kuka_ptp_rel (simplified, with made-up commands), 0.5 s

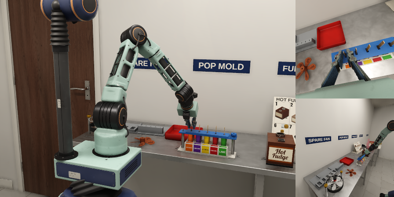R joints -2 30 -39 121 -79 -36 -116, 562 -211 146, 66 0 -75, -1 -100 0, 15. Torso joints 336. Base. Camera -976 -534 615, 92 34 -20, 35 -94 0

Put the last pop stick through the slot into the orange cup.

PTP_REL {A1 -1.12, A2 -4.25, A3 -1.27, A4 -0.61, A5 -7.76, A6 1.48, A7 6.89}
GRIP(15.0)
